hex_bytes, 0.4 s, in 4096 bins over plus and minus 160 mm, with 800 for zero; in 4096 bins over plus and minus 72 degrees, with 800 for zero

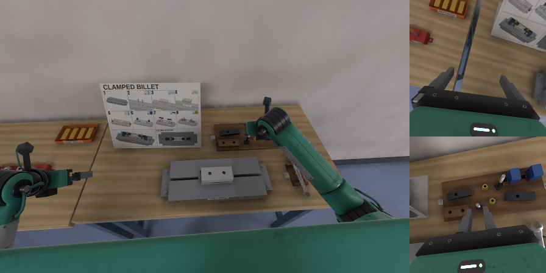R 207 574 473, -4 86 52, 100 0 8, 26. L -453 542 251, -7 86 51, 99 0 13, 110. Base. Head -4 52. Camera 1545, 0 79 61, 100 0 0

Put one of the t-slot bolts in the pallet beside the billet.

7F48008F37EC7FE806C3C800800800800800800000800800800800800
